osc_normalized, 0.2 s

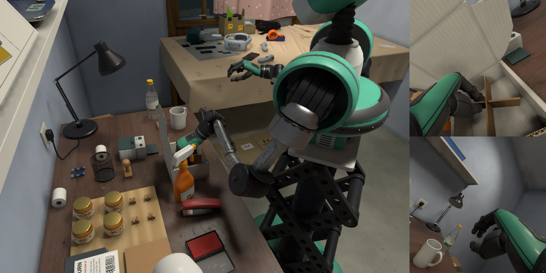R 467 -286 265, 75 34 -57, 51 24 82, 13, tips 15 33 124, 24 61 125, 7 61 125, -10 40 66, -22 39 59. L 470 132 67, 13 -1 -99, -66 -74 -8, 0, tips 7 -37 125, 24 -48 125, 7 -54 128, -10 -41 62, -21 -40 56. Base. Camera -51 871 821, 40 -70 -58, -87 -50 0

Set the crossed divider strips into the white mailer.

[0.000, 0.000, 0.000, 0.000, 0.000, 0.000, 0.72, 0.000, 0.000, 0.000, 0.000, 0.000, 0.000, 0.000, 0.000, 0.000, 0.000, 0.000, 0.000, 0.000, 0.000, 0.000, -0.023, 0.004, -0.036, -0.038, 0.018, 0.047, 0.95, 0.001, 0.014, 0.001, 0.006, -0.024, 0.007, 0.000, -0.016, 0.001, 0.000, 0.000, 0.000, 0.000, 0.000, 0.000, 0.000, 0.000, 0.000]
